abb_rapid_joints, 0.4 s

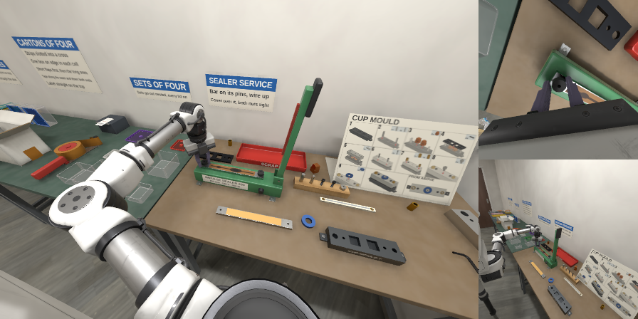R joints -81 96 83 89 -98 -96 -57, 693 319 886, 1 -3 -100, 74 -67 3, 29. Torso joints 539. Base. Camera 251 24 1339, 73 22 -65, 29 -96 0
MoveAbsJ [-80.7,96.5,83.5,89.1,-97.9,-95.6,-56.8], vmax, fine, tool0;
g_MoveTo 29.4;
Set_torso [538.8];
Set_base [0.0,0.0,0.0];

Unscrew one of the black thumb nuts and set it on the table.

MoveAbsJ [-80.1,96.2,83.0,90.1,-97.4,-96.1,-58.7], vmax, fine, tool0;
g_MoveTo 28.7;
Set_base [0.0,0.4,0.1];
